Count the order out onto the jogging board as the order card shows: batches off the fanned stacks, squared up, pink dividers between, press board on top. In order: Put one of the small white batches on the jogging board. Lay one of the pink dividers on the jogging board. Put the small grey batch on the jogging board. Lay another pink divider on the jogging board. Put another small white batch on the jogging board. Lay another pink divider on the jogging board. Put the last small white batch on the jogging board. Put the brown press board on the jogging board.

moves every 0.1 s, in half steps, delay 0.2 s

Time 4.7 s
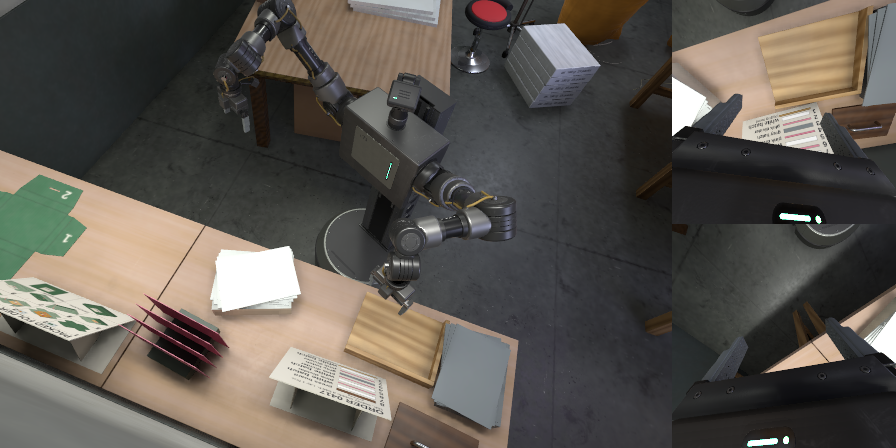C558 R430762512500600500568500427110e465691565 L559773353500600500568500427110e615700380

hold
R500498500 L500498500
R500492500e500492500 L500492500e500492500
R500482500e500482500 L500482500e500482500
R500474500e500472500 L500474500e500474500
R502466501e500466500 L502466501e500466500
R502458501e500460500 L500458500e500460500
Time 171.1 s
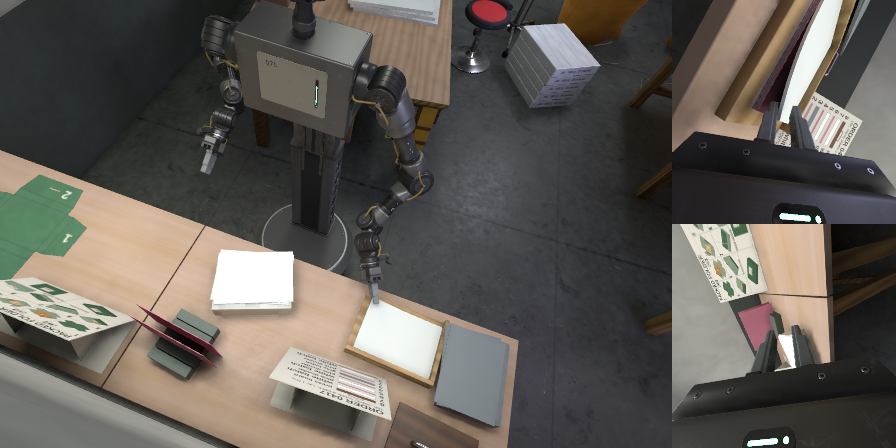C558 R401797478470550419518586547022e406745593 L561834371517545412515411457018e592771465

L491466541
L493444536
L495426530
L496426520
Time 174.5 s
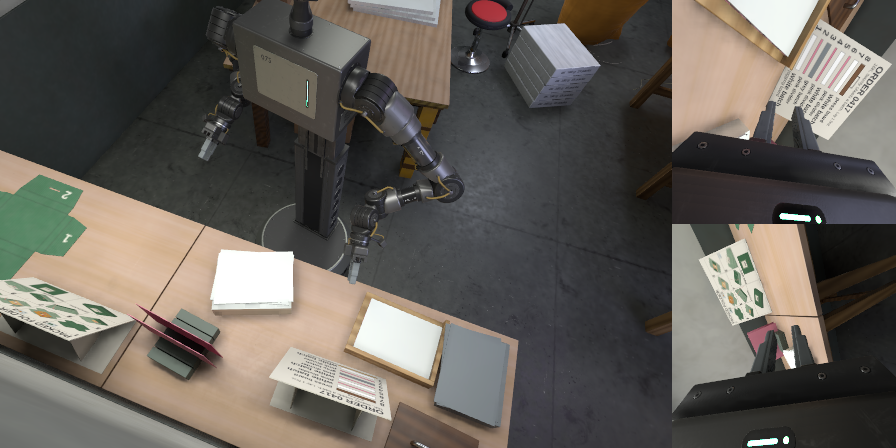C558 R395797500453550427528586542022e428745613 L529801374482562424503423436024e603749435

B501500417
B501500414
B500500414
B500500414
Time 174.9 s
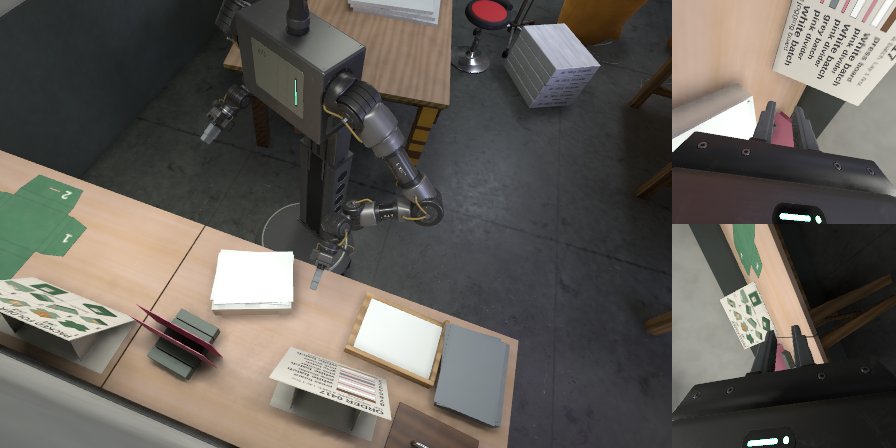C558 R394797523438550440536586534022e452745625 L496801370465562430489423437024e581749411

B500500416
B500500418
B500500421
B500500426
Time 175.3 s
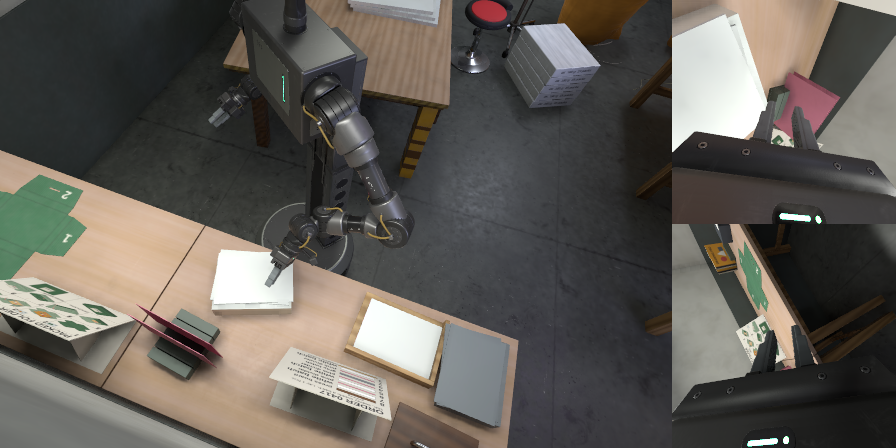C558 R399797547425550457544586525022e479745632 L461801374450563440474423442024e554749394

B500500433
B500500439
L502500501 B500500447
B500500456
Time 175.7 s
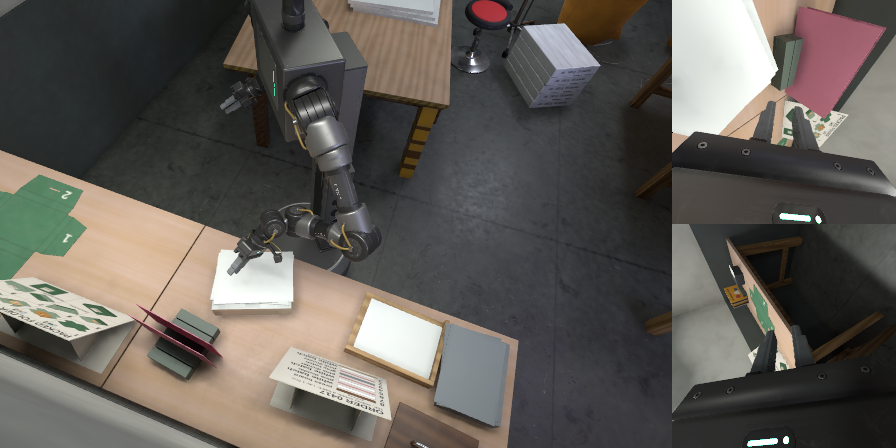C558 R407797566418550473548586515022e503745633 L432801383439563452462423448024e529749384

R499500497 L503500499 B500500465
B500500474
B500500484
L503500499
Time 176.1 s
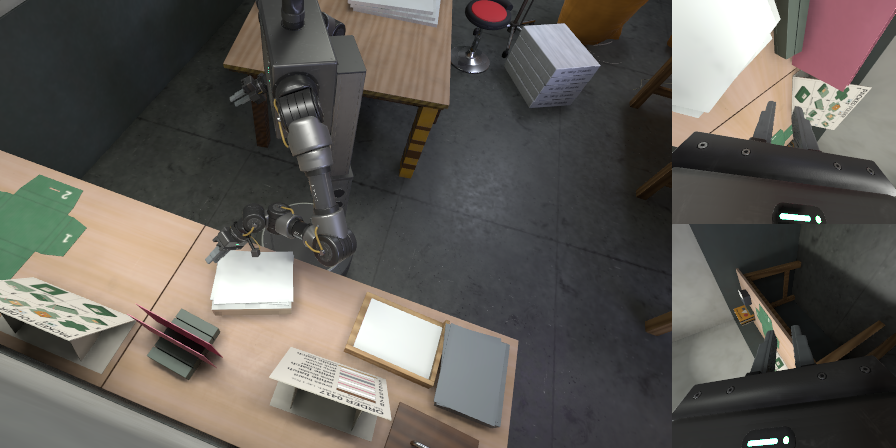C558 R414797576415550483549587509022e515745631 L417801392433563460456423453024e515749381

hold
hold
hold
L495504494501502503500
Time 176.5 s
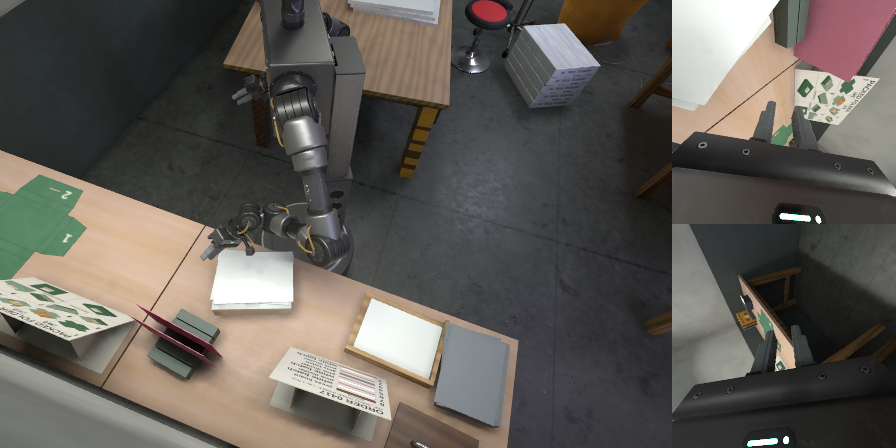C558 R415797577415550485549587508022e517745631 L415801393432563461455423454024e513749381

L492510485505506506500
L485516466509512511500
L480522450513518512500
L474520429520522510500
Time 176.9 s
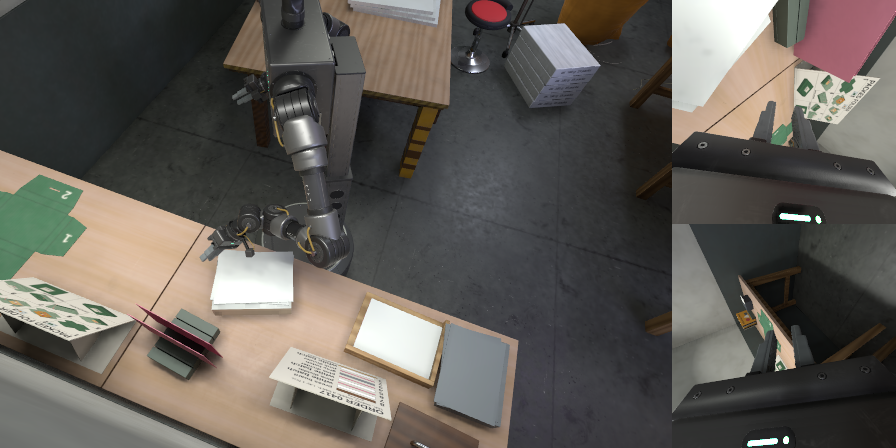C558 R415797577415550485549587508022e517745631 L413803390428561465457423454024e512742375

L470514413524526505500
L471498405526524498500
L475484406526522491500
L482468409526520485500
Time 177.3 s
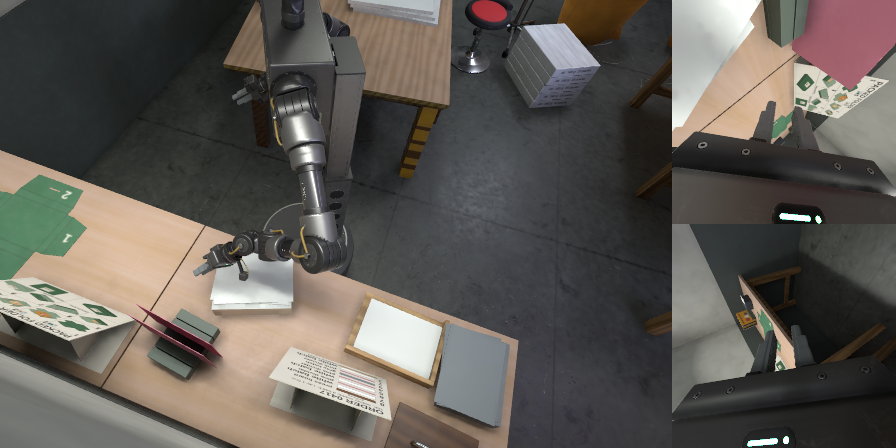C558 R415797577415550485549587508022e517745631 L408806374422561486453428450024e506723362

L492456410527518479500
L505444416527514475500
L517438426527512475500
L529430432529508475500
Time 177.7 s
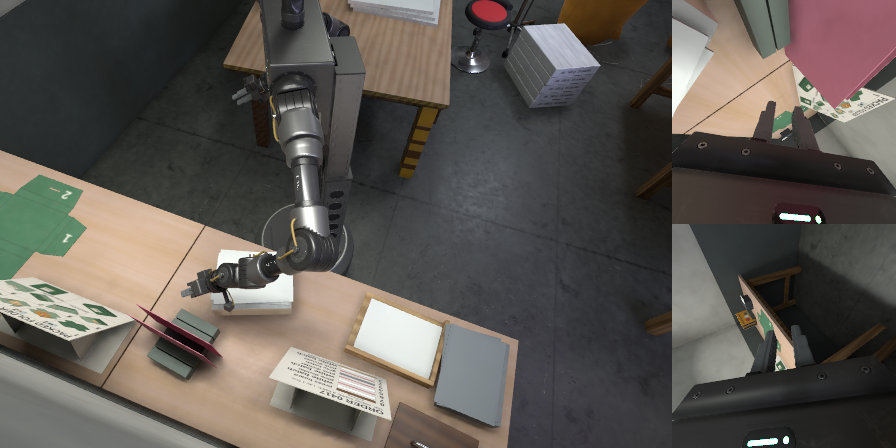C558 R415797577415550485549586508022e517745631 L406798356430571507438444444024e500705356

L543426442530504476500
L556426448530500478500
L565430457529496482500
L574442462529492486500
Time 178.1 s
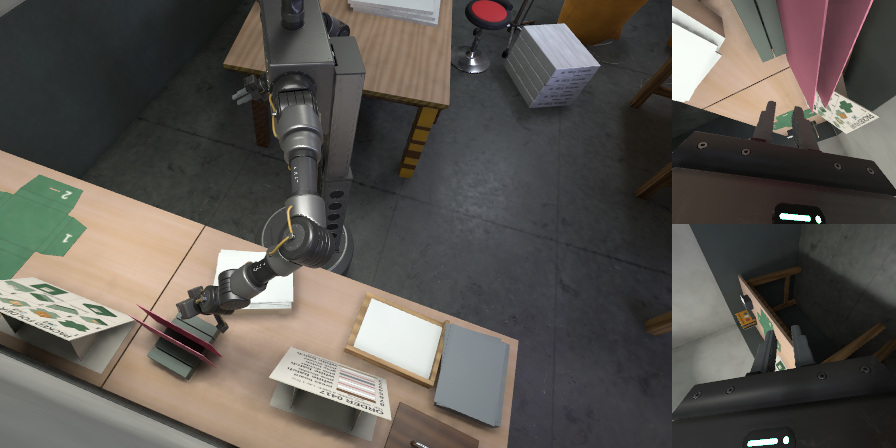C558 R415797577415550485549586508022e517745631 L412786345441578522430464438024e498689354

L578452463529488488500
L577470461528482492500
L572490457527476494500
L559518451526472498500
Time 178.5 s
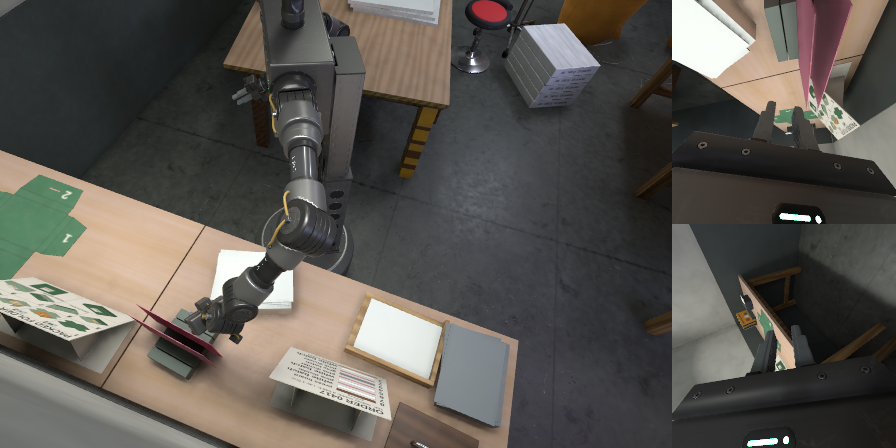C558 R415797577415550485549587508022e517745631 L427774337447578534432485428024e499677354

L546540441521470500500
L525556439516472501500
R500500500 L510560440512476502500
L499548456508484500500
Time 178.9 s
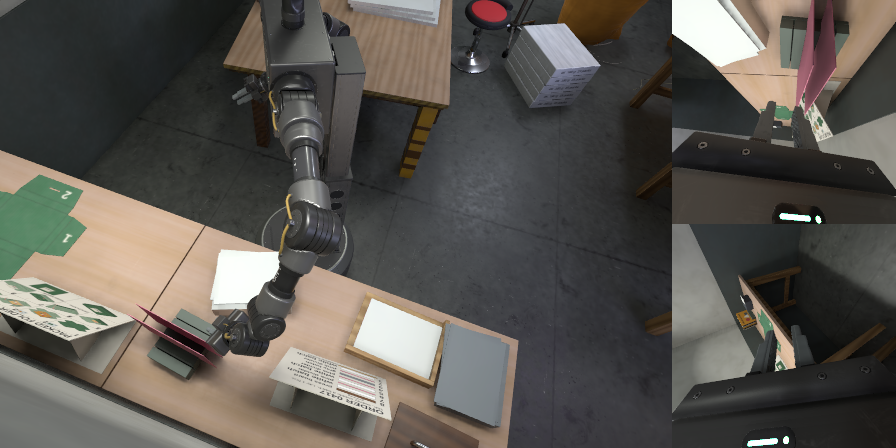C558 R415797577415550485549587508022e517745631 L438778326441573535447499415024e501687354

L496532472504490501500
L498514487
hold
hold
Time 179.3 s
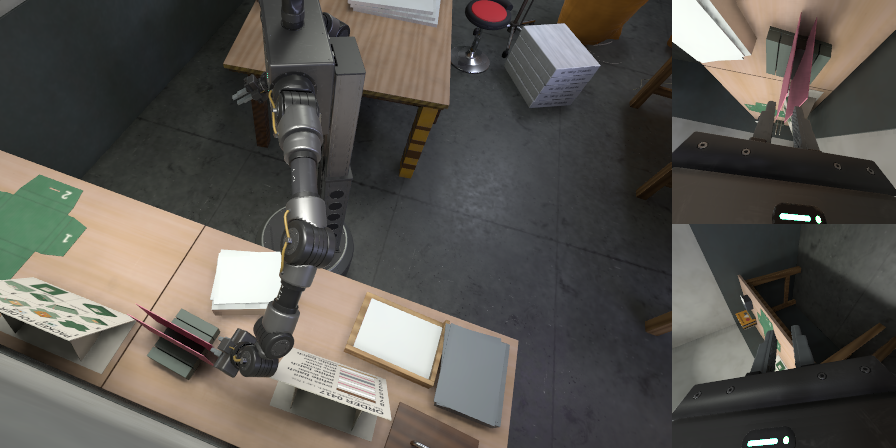C558 R415797577415550485550586508022e517745631 L439787318437571533456503410024e499699355

L499500502500498500500
L498500499
hold
L497502501
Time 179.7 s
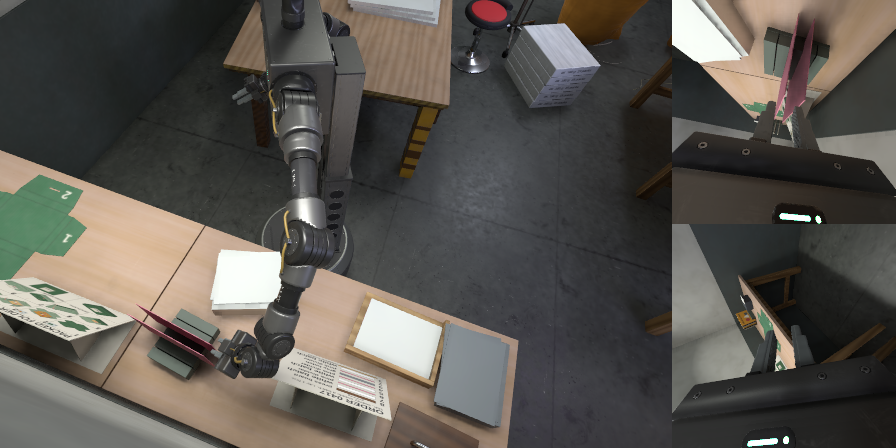C558 R415797577415550485549586508022e517745631 L439787318437571533457503410024e499699355

L492508506
L482518509
L472530515
L465538518
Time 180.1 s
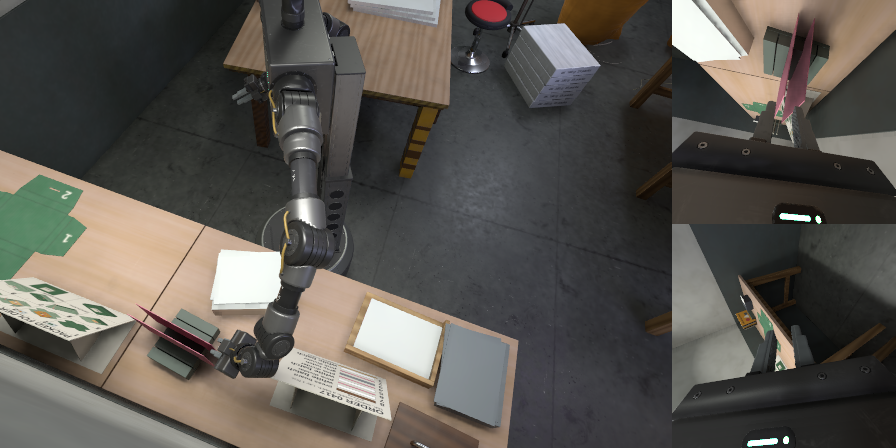C558 R415797577415550485549587508022e517745631 L438788318437570533457503410024e498700355

L462540522
L465536518
L470532516
L477524512
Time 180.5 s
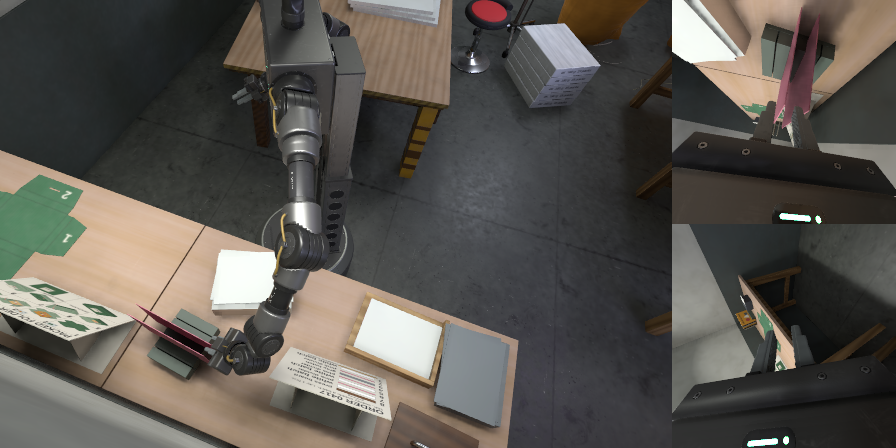C558 R415797577415550485550586508022e517745631 L431795322437570533457503410024e494707355

L485516508
L492508504
hold
hold
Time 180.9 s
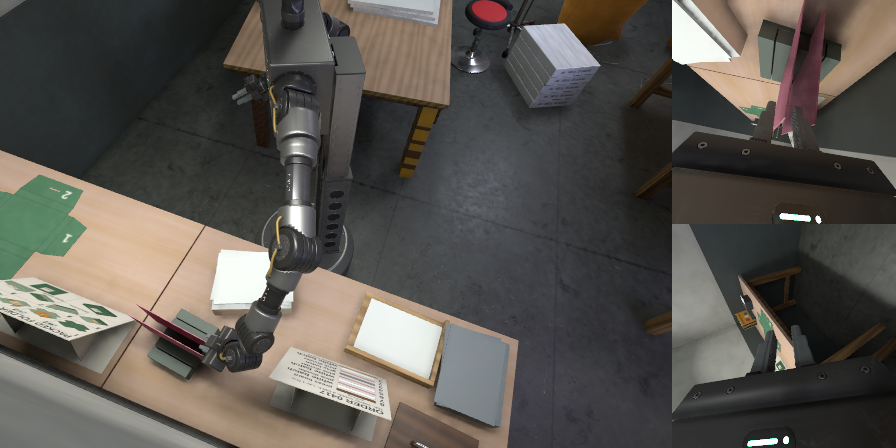C558 R415797577415550485550586508022e517745631 L427800324437571533457503410024e492710356

hold
L502500501500500500476
hold
L500500500
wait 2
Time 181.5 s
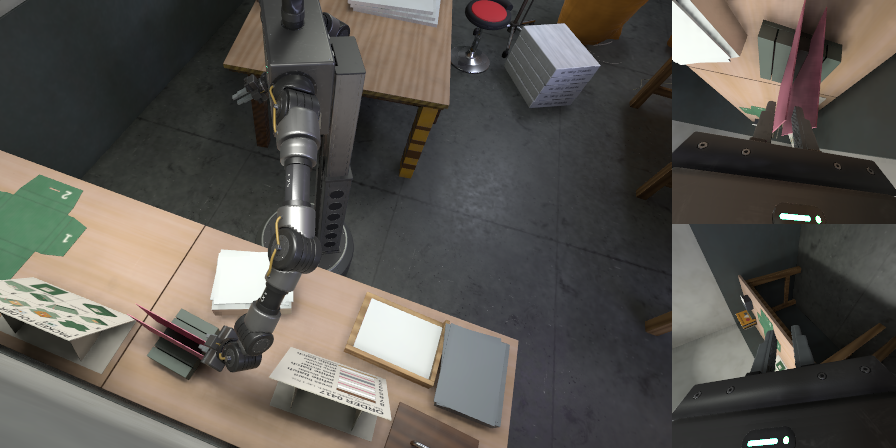C558 R415797577415550485549586508022e517745631 L427800324437571532457503410011e492710356

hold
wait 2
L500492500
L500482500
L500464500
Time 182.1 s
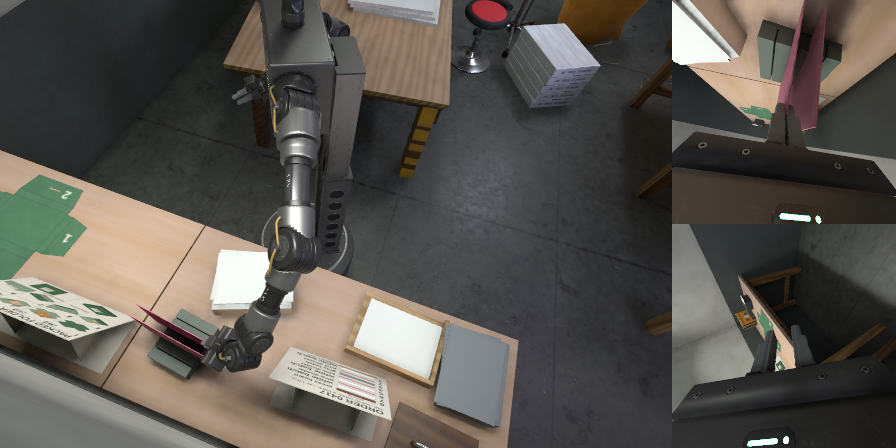C558 R415797577415550485549586508022e517745631 L427800324437571533457503410001e492710356

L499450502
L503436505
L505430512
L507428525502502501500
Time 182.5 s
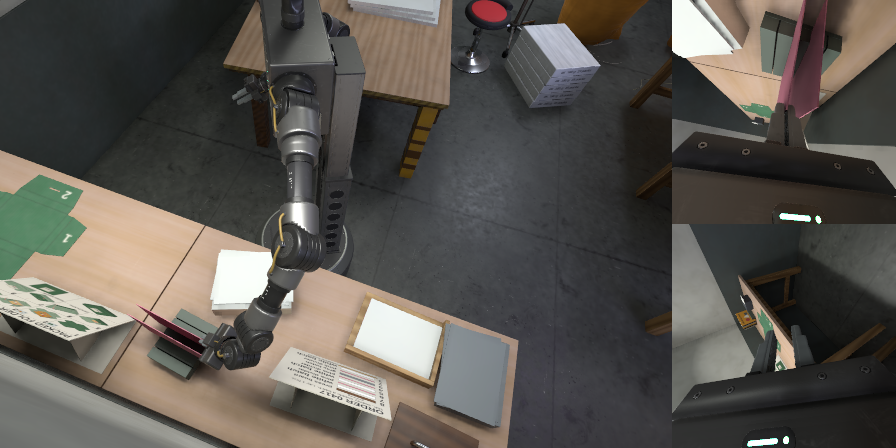C558 R415797577415550485549586508022e517745631 L427791324437571532457503410002e496701355

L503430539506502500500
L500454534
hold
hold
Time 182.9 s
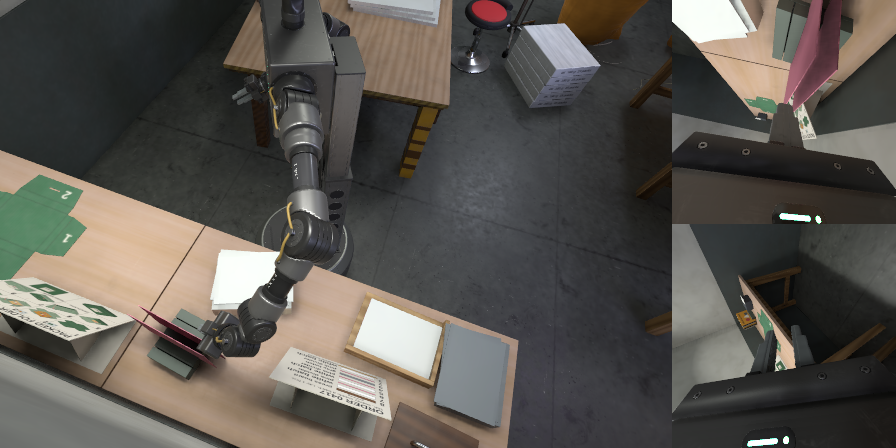C558 R415797577415550485549587508022e517745631 L427778330437570534457505410000e501687354

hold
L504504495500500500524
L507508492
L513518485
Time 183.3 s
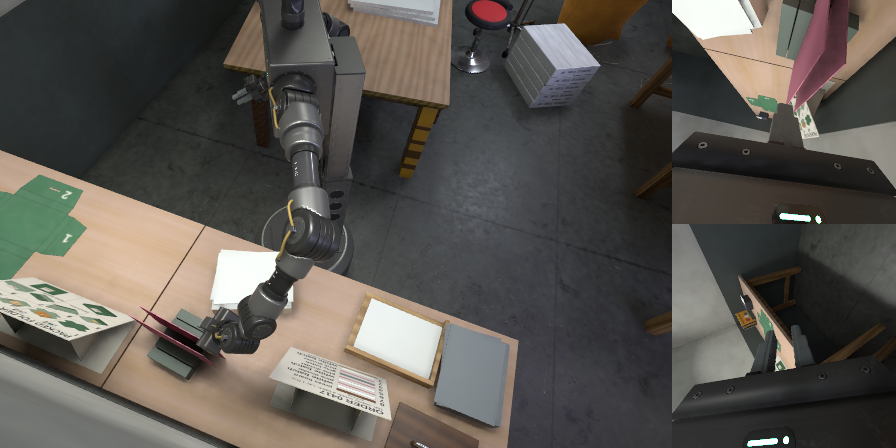C558 R415797577415550485550586508022e517745631 L427778330437570534457506410002e501687354

L517526480498500499500
L520530475
L522532471
L522532471497500501500
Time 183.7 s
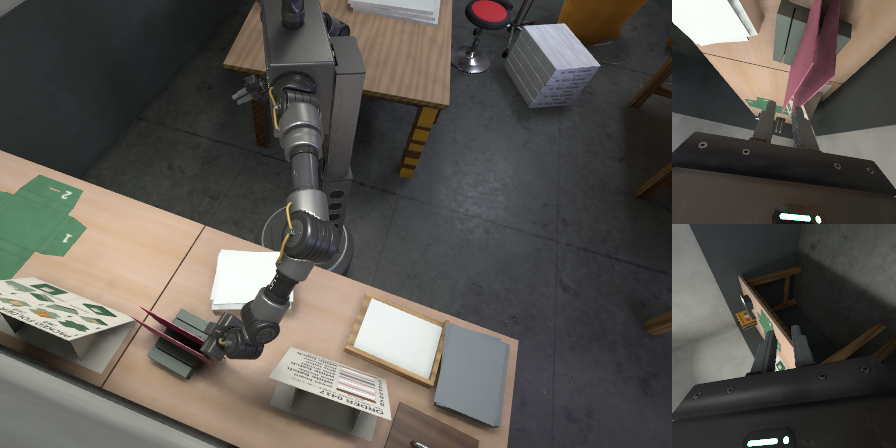C558 R415797577415550485550586508022e517745631 L430782327438570534457505410024e500692354

L521534473
L517532478
L510534482
L494538494
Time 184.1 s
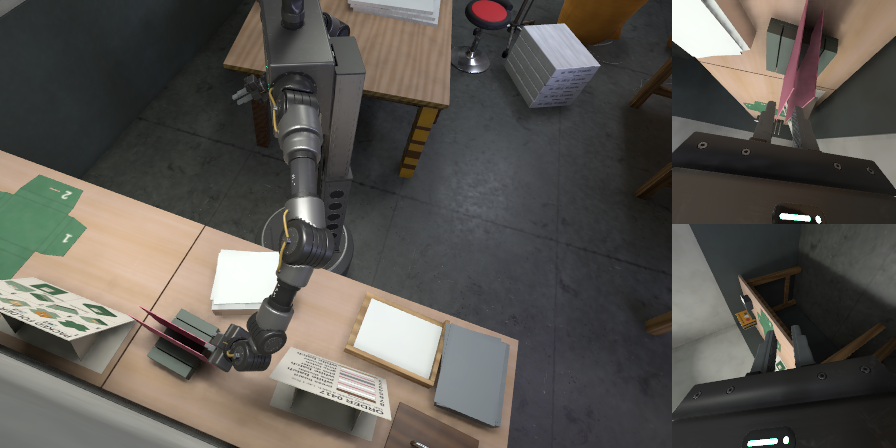C558 R415797577415550485549586508022e517745631 L435789321437570533456504410024e498700355

L480540504
L474538511
L474530511
L480522511
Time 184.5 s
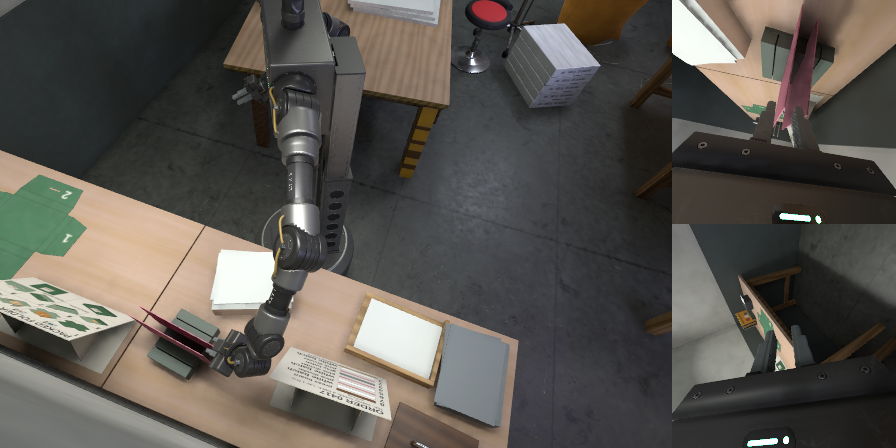C558 R415797577415550485550586508022e517745631 L432797321437570533457504410024e494708356

L487512507
L495506503
hold
L499500502
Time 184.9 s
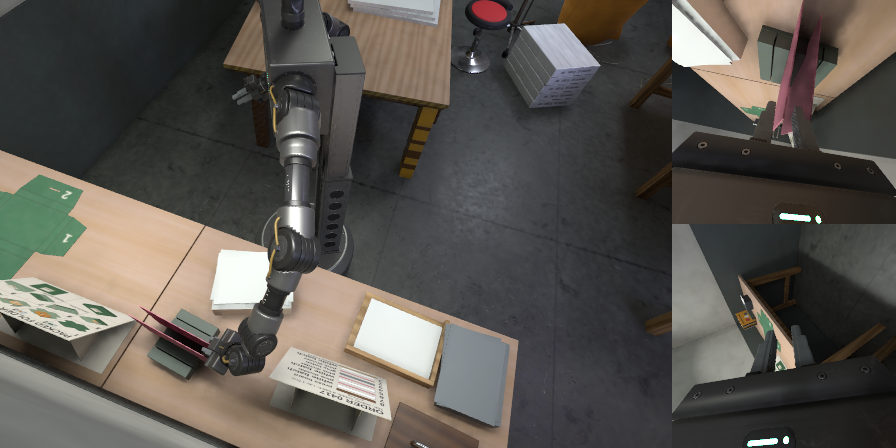C558 R415797577415550485550586508022e517745631 L429800322437570533457504410024e491711356

L499498502498500499476
hold
L502500501500500500500
hold
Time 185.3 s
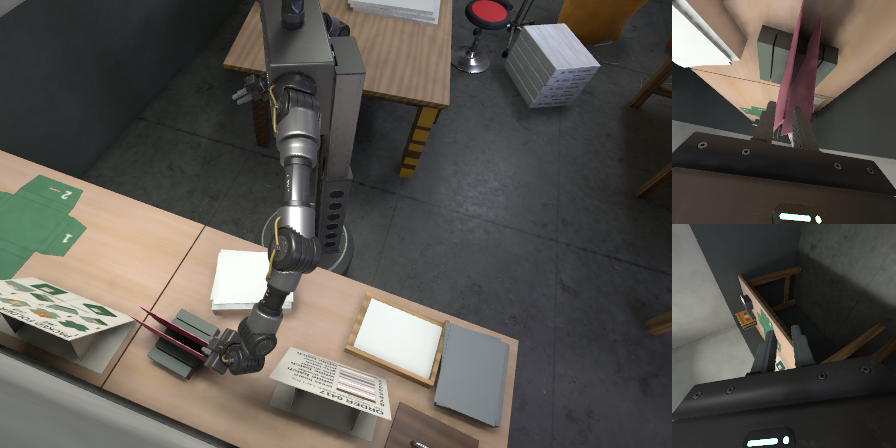C558 R415797577415550485549586508022e517745631 L429800322437571533457503410008e492710356

L501500498
hold
hold
hold
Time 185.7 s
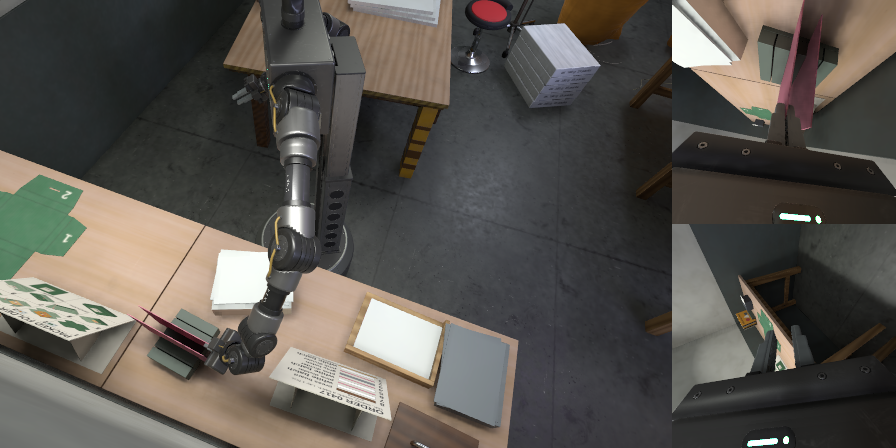C558 R415797577415550485550586508022e517745631 L429800323437571533457504410001e491710356

L500492500
L500480500
L501458498
L500442500
L504428508
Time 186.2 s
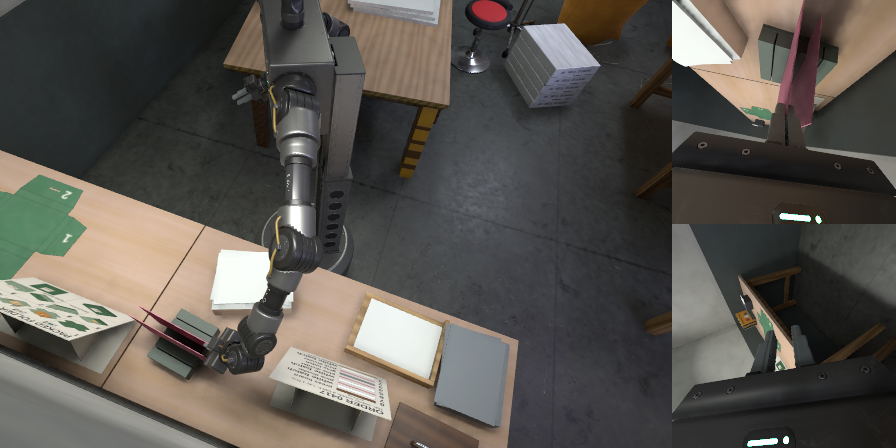C558 R415797577415550485550586508022e517745631 L429796322438571533457504410001e493707355

L505422518
L503424532503502503500
L493434548509504505500
L475454568516506509500
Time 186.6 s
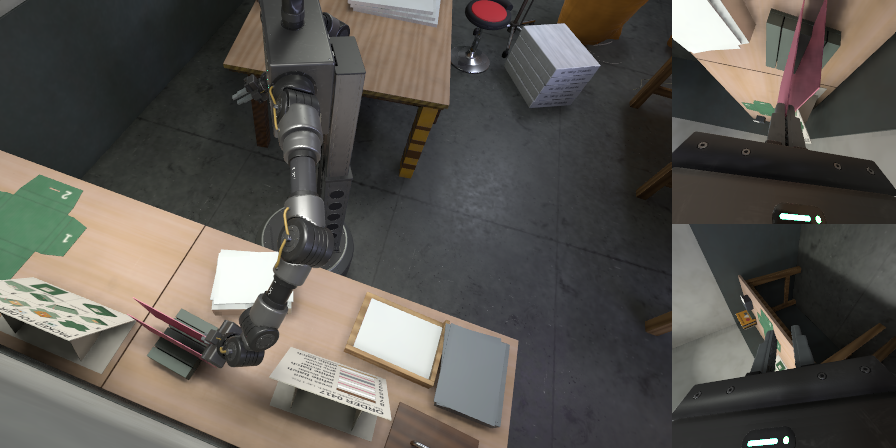C558 R415797577415550485549587508022e517745631 L430782326437570533456503410001e500692354

L456474581522510511500
L439490594530512511500
L432494598535512509500
L433494601536510505500
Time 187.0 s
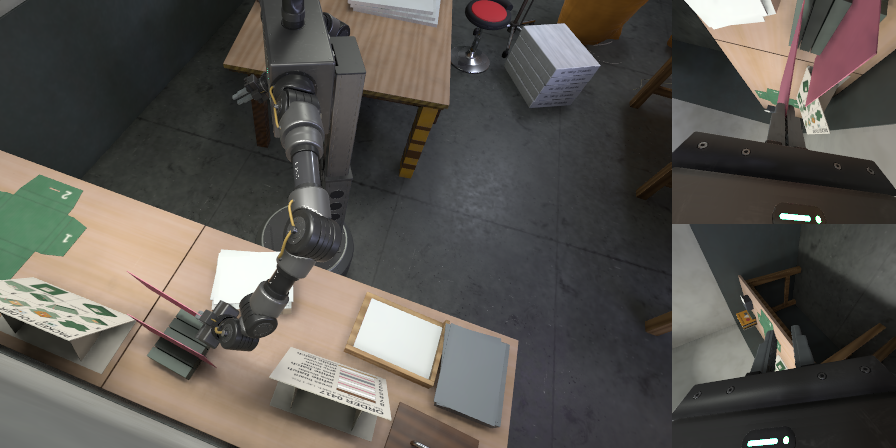C558 R415797577415550485549587508022e517745631 L422775341435561546451513414001e500689354

L438492600535510502500
L441496603535512500500
L444500600535512500500
L447506599534514500500
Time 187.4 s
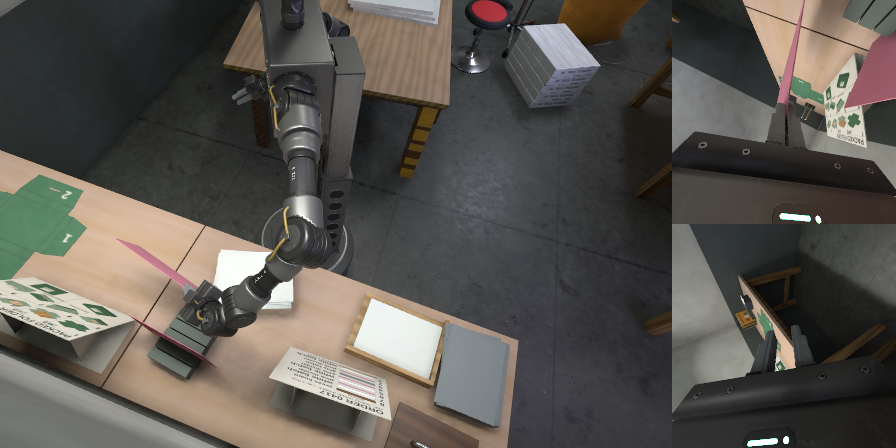C558 R415797577415550485549586508022e517745631 L408774364440544566444535425001e495698354

L453512597532516499500
L463514591529518501500
L472516583529516503500
L483512562520512504500
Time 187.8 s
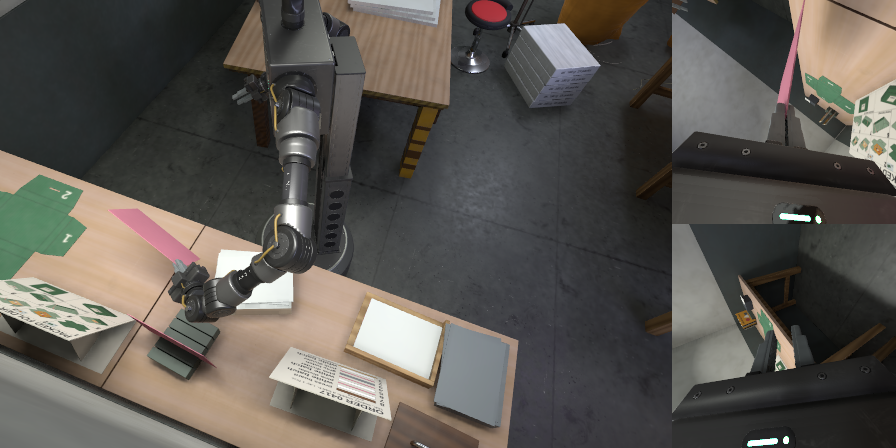C558 R415797577415550485550586508022e517745631 L399777383448528581436550441001e486711356

L494508540511508504500
L499502516506504502500
hold
L500500500
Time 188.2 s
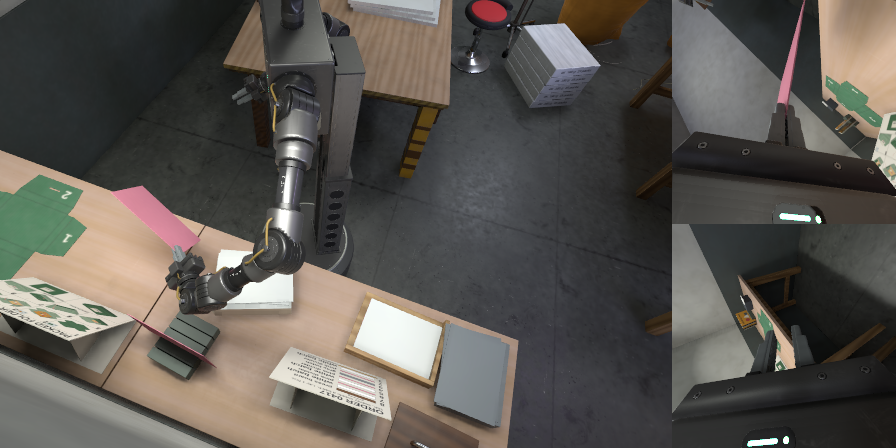C558 R415797577415550485550586508022e517745631 L398778390452521585433553449001e482717358

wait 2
B500500502
B500500508
B500500518
B500500529
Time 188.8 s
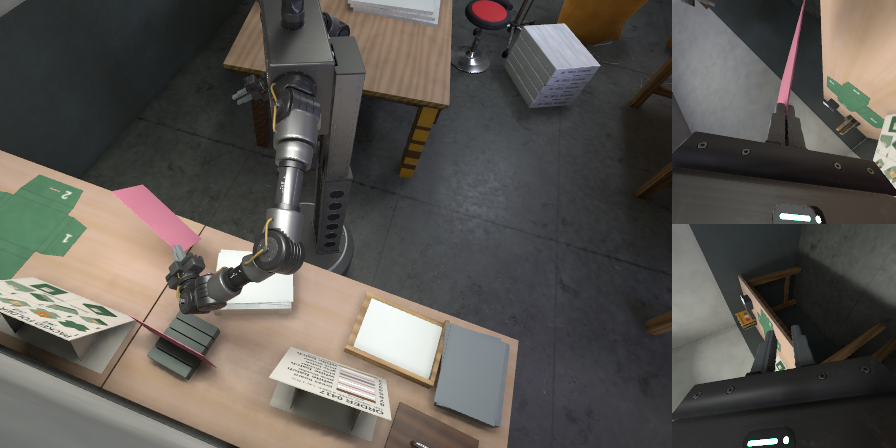C558 R415797577415550484549586509022e516745631 L398778390451521585433553448001e483718358

L503500499 B500500539
R501500498 B500500547
L503500499 B500500555
L503498499 B500500562
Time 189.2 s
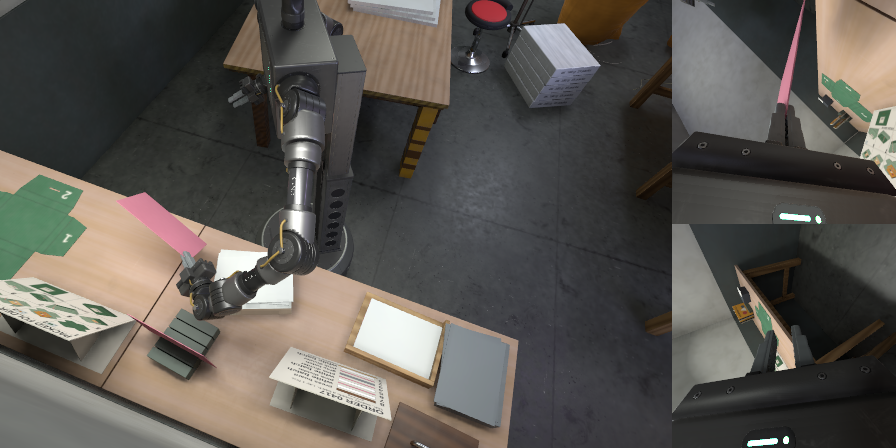C558 R410797570417550477549586513022e504745633 L409778382444521580438553443001e499718358

R498500499 B500500569
B500500576
L502500501 B500500580
B500500584
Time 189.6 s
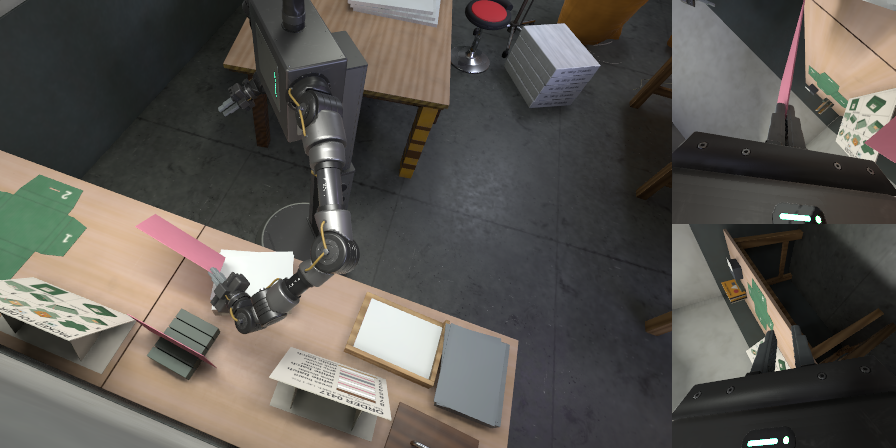C558 R401797553422550463545587521022e482746632 L435778369431521569449553432001e529717362

B500500586
B500500586
B500500587
B500500586
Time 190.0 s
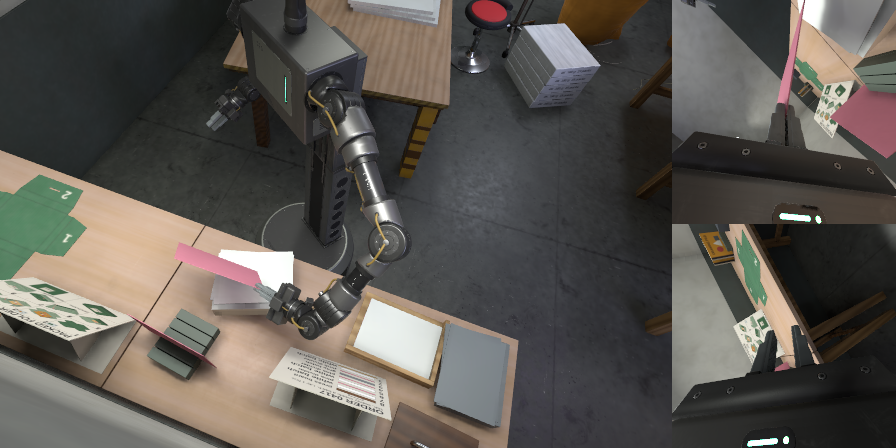C558 R395797530433550445539586532022e454746626 L472778359416521551466553422001e565717375

B500500582
B500500579
B500500575
B500500569
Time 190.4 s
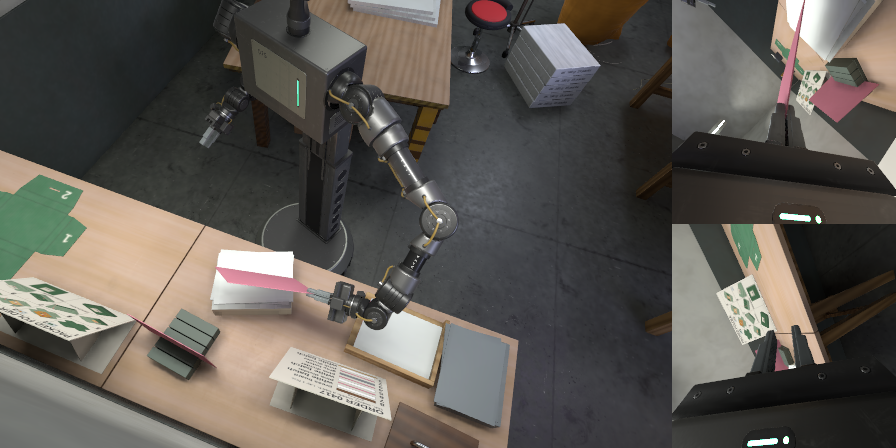C558 R394797506448550431530586540022e429746613 L509778358407521529486553416001e596717395

B500500562
B500500555
R499500502 B500500546
B500500538
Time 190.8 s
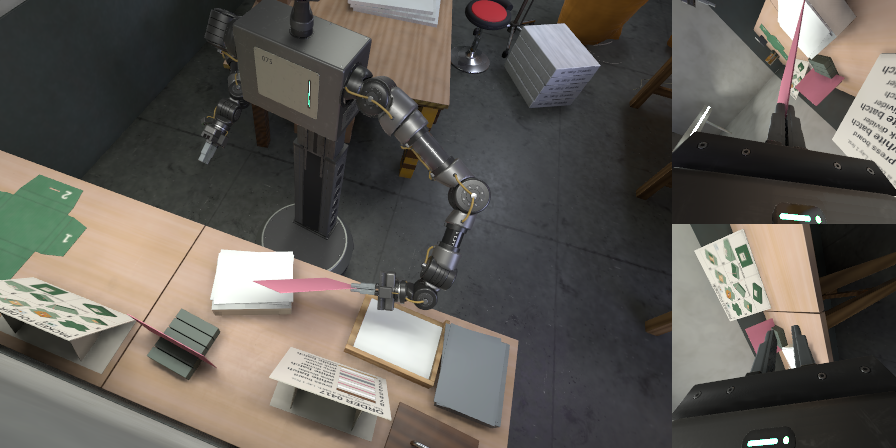C558 R397797487462550422522586545022e412746600 L539778364403521511502553415001e616717416

L498498499 B500500527
L496498499 B500500518
R499500502 L494500498
L496500499
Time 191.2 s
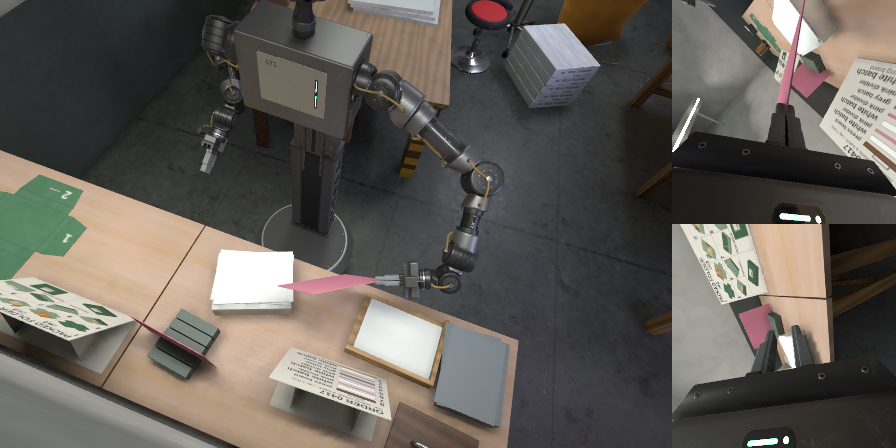C558 R401797478470550419518586547022e405745592 L554778369402521501511553416001e624717427

hold
hold
hold
L498502499501496503500
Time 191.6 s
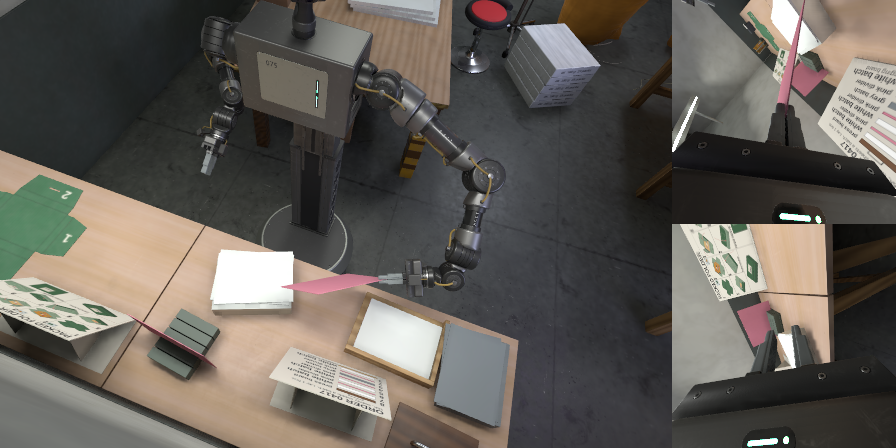C558 R401797477471550419517586547022e405745592 L555778370402521500511553416001e624718427

L497506497503490505500
L495512496504482508500
L495514494505476512500
L495516496508470515500
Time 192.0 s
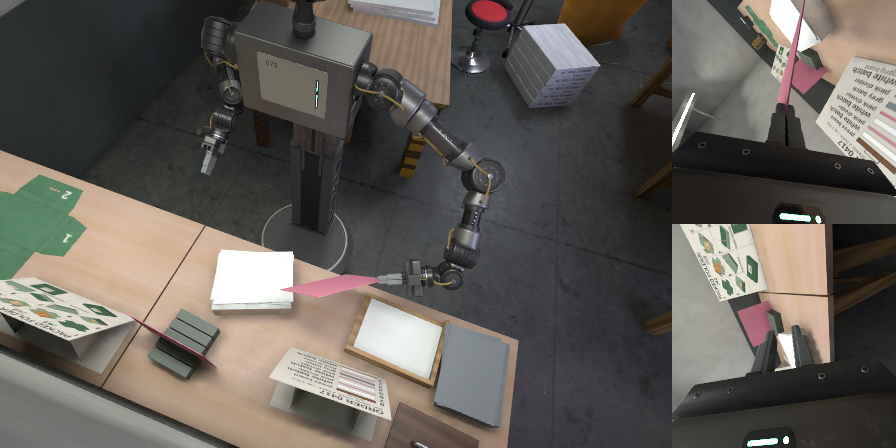C558 R401797477471550419517586547022e405745592 L554780369402518492517555418001e625720430

L495518496508466515500
L497518497508464515500
R500500500 L496518499507464517500
L496516501507464517500
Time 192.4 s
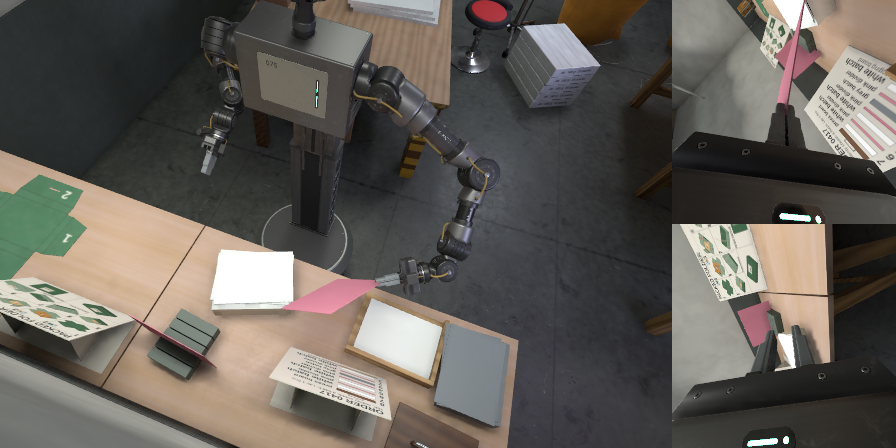C558 R401797477471550419517586547022e405745592 L553783368404510473527561426001e626728439

L497516501507464517500
L497514503507464517500
L498516506507464517500
L498514506508464515500
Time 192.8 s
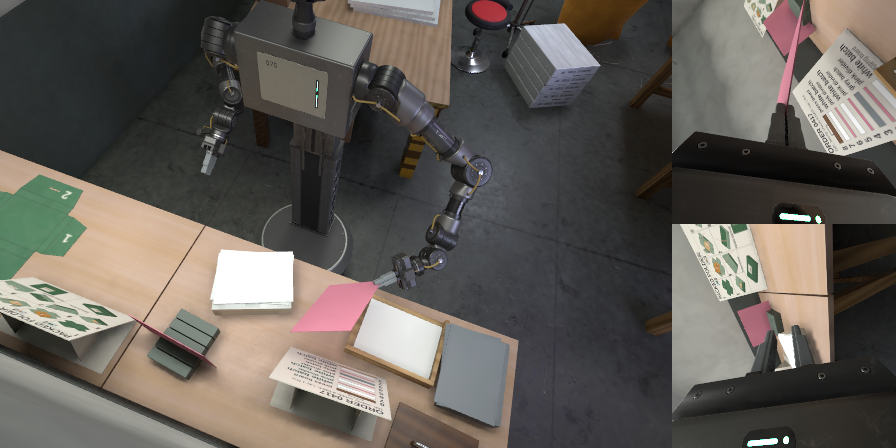C558 R401797477471550419517586547022e405745592 L553787368413502450538568438001e625738451

L499516504506466514500
L499514504506466514500e480538544
L500514506506466514500
L502514507508464515500
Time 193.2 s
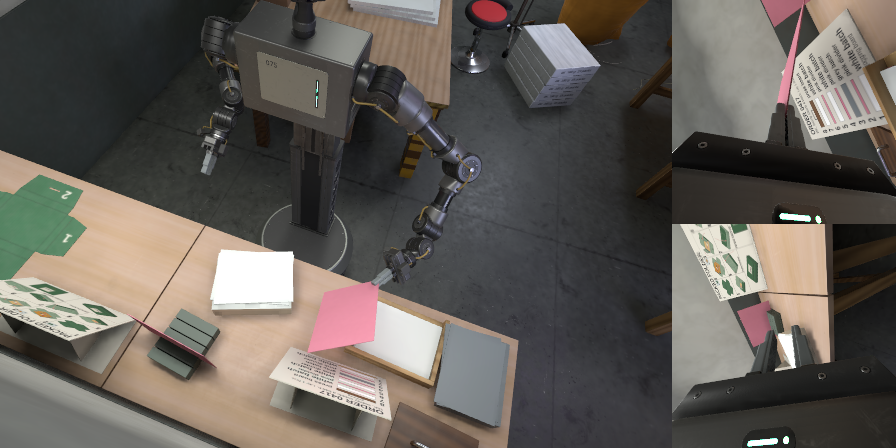C558 R401797477471550419517586547022e405745592 L552790369428497430544576452001e622746461

L501516509508464515500
L502516507508464515500
L502516507509464513500
L504516508509466513500
